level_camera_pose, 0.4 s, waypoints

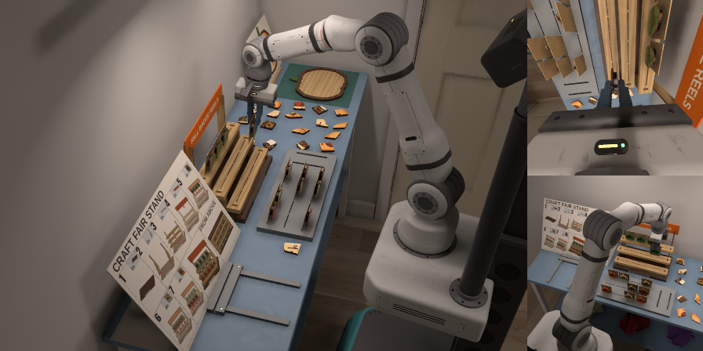R -34 1015 1432, -7 100 3, -96 -7 27, 12. Camera 2010, 0 65 76, 100 1 0
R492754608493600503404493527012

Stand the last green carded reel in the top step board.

R476754619493600503404492527000
